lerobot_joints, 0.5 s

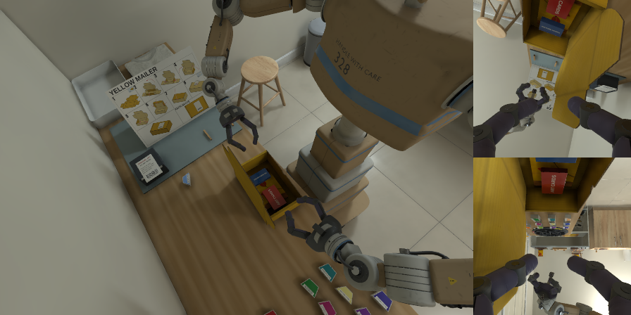R joints 81 43 -115 89 -11 37 -31, 406 -105 223, -4 88 -47, -100 -3 2, 30, tips 0 -23 146, 0 24 146. L joints 83 57 -101 96 -29 37 -16, 416 178 276, 5 -86 -52, 93 23 -29, 31, tips 0 24 146, 0 -23 146. Torso joints 619. Base. Camera 588 302 950, -14 -46 -88, -87 49 -11
{"right_j1.pos": 81.2, "right_j2.pos": 43.5, "right_j3.pos": -114.5, "right_j4.pos": 88.9, "right_j5.pos": -10.7, "right_j6.pos": 36.6, "right_j7.pos": -31.3, "right_grip.pos": 24, "right_thumb_x.pos": 0.0, "right_thumb_y.pos": -23.1, "right_thumb_z.pos": 145.8, "right_index_x.pos": 0.0, "right_index_y.pos": 23.5, "right_index_z.pos": 146.4, "left_j1.pos": 83.5, "left_j2.pos": 57.4, "left_j3.pos": -100.8, "left_j4.pos": 95.6, "left_j5.pos": -29.3, "left_j6.pos": 36.5, "left_j7.pos": -15.5, "left_grip.pos": 24, "left_thumb_x.pos": 0.0, "left_thumb_y.pos": 24.3, "left_thumb_z.pos": 145.6, "left_index_x.pos": 0.0, "left_index_y.pos": -22.9, "left_index_z.pos": 145.7, "t1.pos": 619.3, "forward.pos": 0.0, "left.pos": 0.0, "turn_left.pos": 0.0}

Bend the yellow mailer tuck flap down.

{"right_j1.pos": 83.2, "right_j2.pos": 41.1, "right_j3.pos": -107.7, "right_j4.pos": 70.7, "right_j5.pos": -10.4, "right_j6.pos": 55.6, "right_j7.pos": -26.9, "right_grip.pos": 7, "right_thumb_x.pos": 0.0, "right_thumb_y.pos": -11.9, "right_thumb_z.pos": 142.8, "right_index_x.pos": 0.0, "right_index_y.pos": 7.4, "right_index_z.pos": 142.0, "left_j1.pos": 80.6, "left_j2.pos": 42.7, "left_j3.pos": -100.5, "left_j4.pos": 71.5, "left_j5.pos": -19.9, "left_j6.pos": 54.1, "left_j7.pos": -32.8, "left_grip.pos": 21, "left_thumb_x.pos": 0.0, "left_thumb_y.pos": 21.5, "left_thumb_z.pos": 146.4, "left_index_x.pos": 0.0, "left_index_y.pos": -20.3, "left_index_z.pos": 145.8, "t1.pos": 619.3, "forward.pos": 0.0, "left.pos": 0.0, "turn_left.pos": 0.0}
